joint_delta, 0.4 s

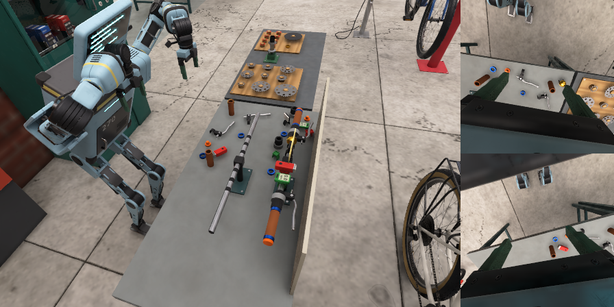R joints 152 17 -77 113 -52 96 -78, 299 -19 348, 0 0 -100, 0 100 0, 110. L joints 10 128 41 115 -50 89 -135, 392 301 329, 0 0 -100, 0 100 0, 110. Torso joints 388. Base. Camera 1061 -739 987, -30 63 -72, 93 37 -6

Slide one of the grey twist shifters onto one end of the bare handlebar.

R495499496492495502492500 L490504499490498498493500 B510504489
